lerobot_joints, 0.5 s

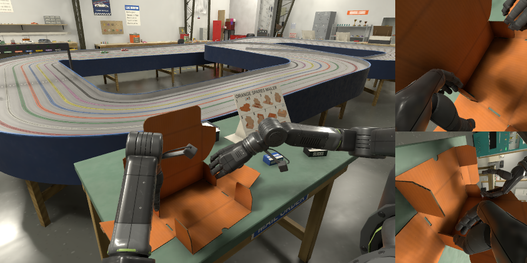R joints 53 45 -59 109 58 -50 -48, 520 -117 76, 63 -5 -77, 1 100 -6, 7, tips 15 36 124, 20 59 125, 4 58 125, -13 56 121, -28 55 109. L joints 48 22 -34 96 39 -89 10, 540 120 90, -8 4 -100, -88 47 9, 67, tips 15 -5 124, 21 -88 125, 4 -87 125, -13 -89 122, -28 -91 109. Torso joints 277. Base. Camera 64 376 534, 69 -59 -42, -65 -76 1
{"right_j1.pos": 52.5, "right_j2.pos": 45.2, "right_j3.pos": -58.8, "right_j4.pos": 109.1, "right_j5.pos": 57.5, "right_j6.pos": -49.6, "right_j7.pos": -48.1, "right_grip.pos": 8, "right_thumb_x.pos": 15.0, "right_thumb_y.pos": 35.7, "right_thumb_z.pos": 124.1, "right_index_x.pos": 19.5, "right_index_y.pos": 58.5, "right_index_z.pos": 125.5, "right_middle_x.pos": 4.0, "right_middle_y.pos": 57.5, "right_middle_z.pos": 125.3, "right_ring_x.pos": -12.7, "right_ring_y.pos": 55.9, "right_ring_z.pos": 120.5, "right_little_x.pos": -27.8, "right_little_y.pos": 55.2, "right_little_z.pos": 109.2, "left_j1.pos": 48.3, "left_j2.pos": 21.9, "left_j3.pos": -33.8, "left_j4.pos": 96.2, "left_j5.pos": 39.0, "left_j6.pos": -89.5, "left_j7.pos": 10.4, "left_grip.pos": 70, "left_thumb_x.pos": 15.0, "left_thumb_y.pos": -5.0, "left_thumb_z.pos": 124.3, "left_index_x.pos": 20.9, "left_index_y.pos": -88.2, "left_index_z.pos": 125.3, "left_middle_x.pos": 4.2, "left_middle_y.pos": -86.7, "left_middle_z.pos": 125.2, "left_ring_x.pos": -12.6, "left_ring_y.pos": -88.9, "left_ring_z.pos": 121.8, "left_little_x.pos": -27.6, "left_little_y.pos": -90.6, "left_little_z.pos": 108.8, "t1.pos": 277.4, "forward.pos": 0.0, "left.pos": 0.0, "turn_left.pos": 0.0}

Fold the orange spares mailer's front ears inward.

{"right_j1.pos": 39.5, "right_j2.pos": 56.9, "right_j3.pos": -56.9, "right_j4.pos": 135.0, "right_j5.pos": 37.8, "right_j6.pos": -50.6, "right_j7.pos": -32.8, "right_grip.pos": 27, "right_thumb_x.pos": 15.1, "right_thumb_y.pos": 26.6, "right_thumb_z.pos": 124.2, "right_index_x.pos": 20.6, "right_index_y.pos": 67.5, "right_index_z.pos": 125.5, "right_middle_x.pos": 4.0, "right_middle_y.pos": 67.5, "right_middle_z.pos": 125.4, "right_ring_x.pos": -12.7, "right_ring_y.pos": 67.6, "right_ring_z.pos": 121.8, "right_little_x.pos": -28.1, "right_little_y.pos": 69.8, "right_little_z.pos": 109.5, "left_j1.pos": 48.3, "left_j2.pos": 21.8, "left_j3.pos": -34.0, "left_j4.pos": 95.6, "left_j5.pos": 39.2, "left_j6.pos": -89.7, "left_j7.pos": 10.2, "left_grip.pos": 74, "left_thumb_x.pos": 15.1, "left_thumb_y.pos": -5.1, "left_thumb_z.pos": 124.3, "left_index_x.pos": 20.9, "left_index_y.pos": -88.3, "left_index_z.pos": 125.3, "left_middle_x.pos": 4.0, "left_middle_y.pos": -93.1, "left_middle_z.pos": 126.2, "left_ring_x.pos": -12.6, "left_ring_y.pos": -88.4, "left_ring_z.pos": 121.7, "left_little_x.pos": -27.7, "left_little_y.pos": -89.9, "left_little_z.pos": 109.1, "t1.pos": 277.2, "forward.pos": 0.0, "left.pos": 0.1, "turn_left.pos": 0.0}
